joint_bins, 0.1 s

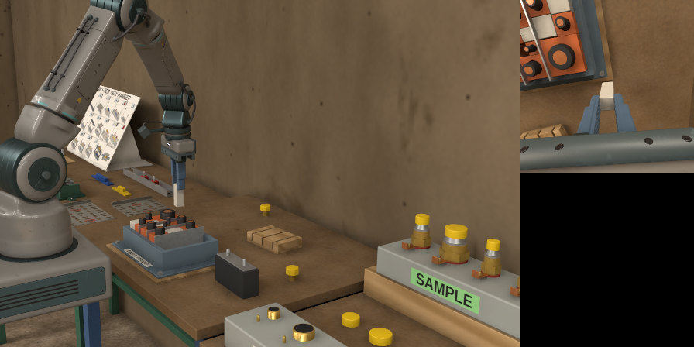R joints -12 32 20 107 -16 43 45, 496 230 136, 1 0 -100, 6 100 0, 18. Torso joints 574. Base. Camera -293 -1347 629, 53 81 -26, 84 -55 1

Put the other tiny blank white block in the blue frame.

137 117 131 140 132 126 118 0 128 128 128 128
